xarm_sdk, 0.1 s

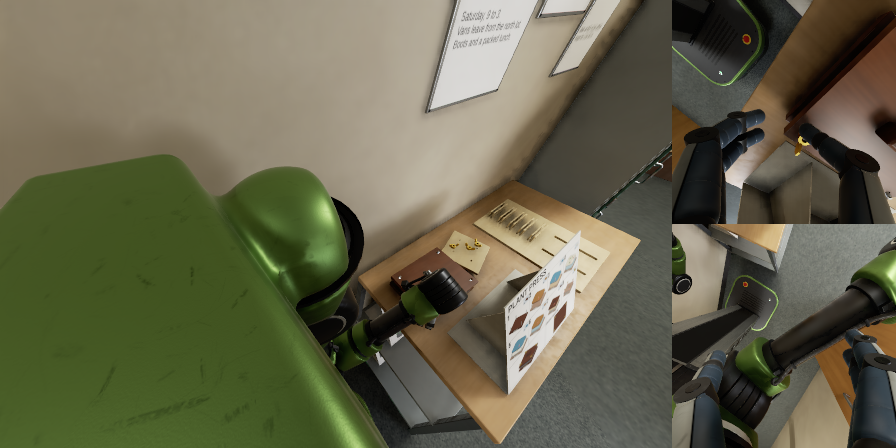R 235 -246 1355, 1 0 -100, 60 -80 1, 126, tips 0 -75 146, 12 74 147, -12 74 147. L 423 216 888, 3 -10 -99, 74 67 -5, 37, tips 0 25 145, 12 -29 146, -12 -29 146. Base. Head 66 46. Camera 65 73 1556, 28 64 -72, 91 -41 0
right.set_servo_cartesian([235.3, -245.9, 1354.8, 179.6, -0.5, 36.6])
right.set_gripper_position(850)
right.move_thumb(0.0, -74.9, 145.6)
right.move_index(11.5, 73.6, 146.7)
right.move_middle(-11.5, 73.6, 146.7)
left.set_servo_cartesian([422.9, 216.3, 887.5, -177.1, 5.4, 132.5])
left.set_gripper_position(249)
left.move_thumb(0.0, 25.2, 144.8)
left.move_index(11.5, -28.7, 146.3)
left.move_middle(-11.5, -28.9, 146.2)
base.move(0.0, 0.0, 0.0)
head.move(66.0, 45.9)

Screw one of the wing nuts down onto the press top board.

right.set_servo_cartesian([235.5, -245.6, 1354.8, 179.6, -0.5, 36.6])
left.set_servo_cartesian([442.9, 219.4, 886.1, -177.2, 5.4, 132.6])
left.set_gripper_position(279)
left.move_thumb(0.0, 30.2, 145.8)
left.move_index(11.5, -28.9, 146.3)
left.move_middle(-11.5, -28.6, 146.2)
